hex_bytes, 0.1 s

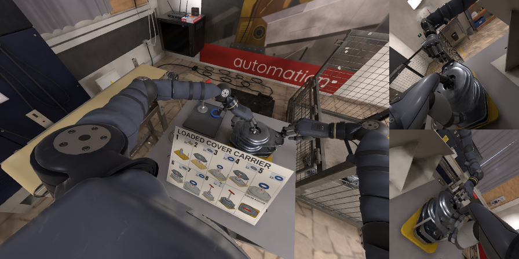R 422 501 323, -14 94 31, -91 -25 33, 17, tips 15 32 123, 24 64 125, 7 64 124, -10 40 65, -21 39 59. L 238 533 396, 16 99 -6, -93 17 33, 65, tips 16 -7 125, 24 -89 126, 7 -86 126, -10 -43 55, -22 -42 50. Base. Head 38 54. Camera 1356, 0 81 59, 100 0 0

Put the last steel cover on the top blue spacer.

8107F384D800800800F027F47BC80F8058168088018218098008008137FB7FB8108007FE8058008008007A3800800800800800800800800800800800800800800800800800800800800
